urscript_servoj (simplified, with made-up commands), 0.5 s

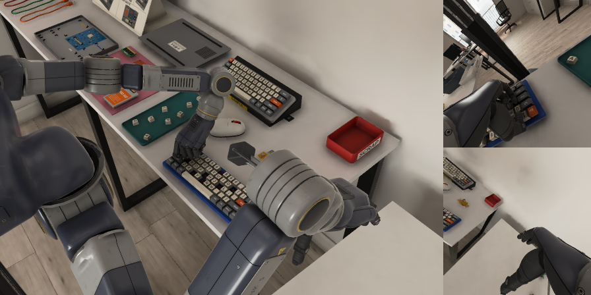R joints 96 76 -39 99 85 -105 -6, 334 -489 366, 0 0 -100, 100 0 0, 96, tips 15 -12 123, 21 106 124, 4 106 125, -13 107 122, -28 104 102. L joints -4 65 -71 30 82 -108 -145, 476 47 26, 0 0 -100, 100 1 0, 10, tips 18 -29 107, 18 -65 108, 6 -43 68, -9 -41 59, -22 -40 54. Torso joints 622. Base. Camera -2 -676 920, 44 55 -71, 74 -67 -5
right: servoj([1.6841, 1.3315, -0.6724, 1.7345, 1.4873, -1.8377, -0.0971])
right: rq_move(0)
right: set_thumb([0.015, -0.012, 0.123])
right: set_index([0.021, 0.106, 0.124])
right: set_middle([0.004, 0.106, 0.125])
right: set_ring([-0.013, 0.107, 0.122])
right: set_little([-0.028, 0.104, 0.102])
left: servoj([-0.0687, 1.1354, -1.2406, 0.5302, 1.4317, -1.8924, -2.5366])
left: rq_move(229)
left: set_thumb([0.018, -0.029, 0.107])
left: set_index([0.018, -0.065, 0.108])
left: set_middle([0.006, -0.043, 0.068])
left: set_ring([-0.009, -0.041, 0.059])
left: set_little([-0.022, -0.040, 0.054])
set_torso([0.622])
set_base([0.000, 0.000, 0.0000])

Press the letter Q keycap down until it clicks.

left: servoj([-0.0586, 1.1379, -1.2373, 0.5526, 1.4325, -1.9027, -2.5227])
left: rq_move(248)
left: set_thumb([0.018, -0.034, 0.106])
left: set_index([0.018, -0.060, 0.108])
left: set_middle([0.006, -0.043, 0.074])
left: set_ring([-0.010, -0.040, 0.066])
left: set_little([-0.022, -0.039, 0.059])
